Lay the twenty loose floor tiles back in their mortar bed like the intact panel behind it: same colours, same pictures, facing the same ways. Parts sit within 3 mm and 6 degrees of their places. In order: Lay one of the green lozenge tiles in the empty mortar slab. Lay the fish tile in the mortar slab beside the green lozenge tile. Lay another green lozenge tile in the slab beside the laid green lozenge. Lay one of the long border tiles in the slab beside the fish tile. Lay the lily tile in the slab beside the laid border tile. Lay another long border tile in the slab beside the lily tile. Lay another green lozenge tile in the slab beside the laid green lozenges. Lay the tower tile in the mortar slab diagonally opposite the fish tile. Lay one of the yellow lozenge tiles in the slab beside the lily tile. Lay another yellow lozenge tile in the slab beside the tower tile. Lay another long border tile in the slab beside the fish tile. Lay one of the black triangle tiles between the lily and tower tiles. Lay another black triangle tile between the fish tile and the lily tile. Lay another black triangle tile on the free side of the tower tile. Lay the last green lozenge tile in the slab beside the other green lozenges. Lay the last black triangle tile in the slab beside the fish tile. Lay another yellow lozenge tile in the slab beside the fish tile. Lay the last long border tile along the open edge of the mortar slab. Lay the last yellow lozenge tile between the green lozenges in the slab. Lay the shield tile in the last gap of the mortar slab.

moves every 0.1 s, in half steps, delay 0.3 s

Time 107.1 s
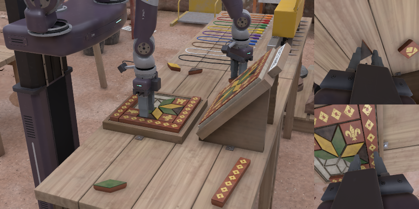C527 R483664556500600500462500407038e481537556 L572667627500600499553499415032e529554634

R473502413 L421474461502530501500
R463504385500496500500 L397474447502540501500
R458506370498496499500 L380480440502544501500
R459506364498494499500 L375488440500546500500
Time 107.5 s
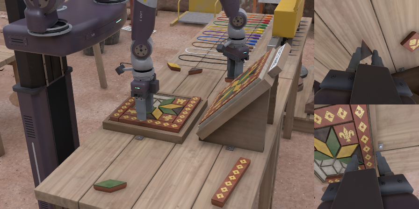C527 R481664550500600501463500407050e481537551 L566665625501600499547499412032e528550632

R458508366497494501500 L375494440499548502500
R460508367 L377498441499548502500
R460508367499496502500 L379500442499546502500
R460506371499494502500e451512398 L380502444499546502500e437494433
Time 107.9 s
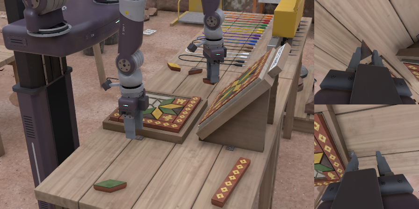C527 R473666524500600502467502406050e473538527 L542662613502600500517500401032e521539622

R463504374e455510404 L384502446501544503500e417502444
R467502380500496500500e449512423 L391502451502542501500e407504453
R474498396 L405502459500536500500e422502459
R481496425498498499500e473508476 L429500473500526500500e446502467
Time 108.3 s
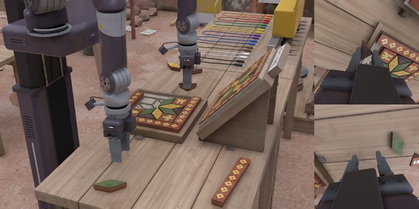C527 R464668498499600501470501405050e461541505 L518662600501600500484500401032e510536608

R488498456498498499500e488506487 L456500486500516500500e471500477
R495498481 L482500497e491500485
R498498495 Le499502491
hold
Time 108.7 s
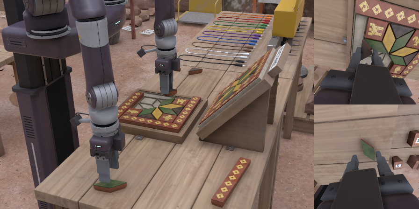C527 R459668479499600502472501404050e452543494 L501662592501600500462500407032e494536601

L497498501
hold
hold
hold
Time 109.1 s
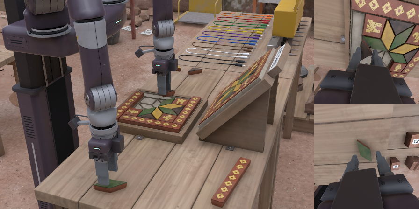C527 R459668477499600502472501404050e451543492 L500662591501600500461500408032e492536599

hold
R500498504 L502500505
R502498505
L500500504
hold
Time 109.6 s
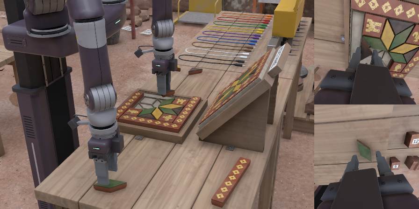C527 R459668477499600502472501404050e451543492 L500662591501600500461501408032e492536599

hold
hold
R498508504498502499500 L498506504
R500520506498504499500 L498514504
R500528506498504499500 L498520504
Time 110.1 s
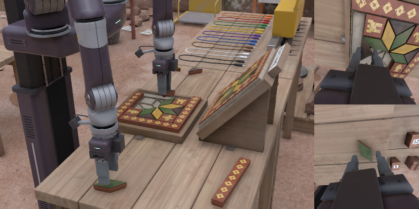C527 R459668477499600502472501404050e451543492 L500662592501600500461501408032e492536600

R500526504498504499500 L499520502
R498522504 L497518501
R499514502 L497512501
R498508504500500500500 L498506504
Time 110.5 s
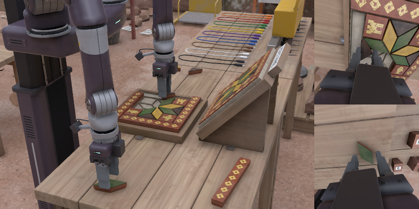C527 R459673478500600501470501405050e452547492 L500666592501600500461501408032e492539600

R499502502500500500460 L498502504500498500510
R499498502500500500460 L498500504500498500506
R499496502500500500460
R499496502500500500490
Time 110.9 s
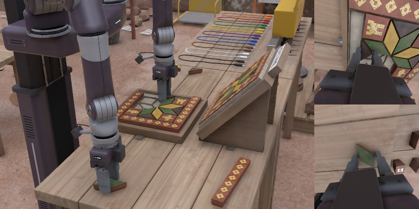C527 R459676478500600501469501405050e452550491 L500668592501600500461501408033e492542600

R499496502500500500490 L499496502
R499484502500500500490 L499486502
R500470504 L500474504
R503458519498504499500 L505476515500498500500
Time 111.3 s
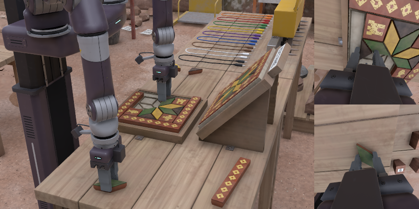C527 R459676478500600501469501405033e452550491 L500668592501600500462501408038e492542600

R506454537500508500500 L508484527500494500511
R511456563500514500500 L516492545500488500500
R516464582500518500500 L524498564500484500500
R521474602500522500500 L531502578500480500500
